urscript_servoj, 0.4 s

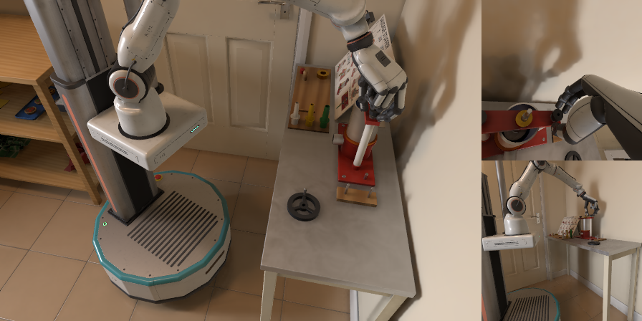R joints -31 26 83 -45 52 44, 705 318 997, 2 3 -100, 99 -14 1, 35, tips 21 36 176, 34 94 178, 8 91 177, -14 60 82, -31 58 74. Torso joints 457. Base. Camera 840 -543 1594, -40 57 -71, 82 57 -1
servoj([-0.5465, 0.4488, 1.4436, -0.7937, 0.9055, 0.7633])
rq_move(189)
set_thumb([0.021, 0.036, 0.176])
set_index([0.034, 0.094, 0.178])
set_middle([0.008, 0.091, 0.177])
set_ring([-0.014, 0.060, 0.082])
set_little([-0.031, 0.058, 0.074])
set_torso([0.457])
set_base([0.000, 0.000, 0.0000])

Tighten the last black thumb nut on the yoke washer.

servoj([-0.5495, 0.4747, 1.3942, -0.8064, 0.9571, 0.7455])
rq_move(184)
set_index([0.033, 0.097, 0.178])
set_middle([0.009, 0.096, 0.177])
set_ring([-0.014, 0.058, 0.091])
set_little([-0.030, 0.056, 0.081])
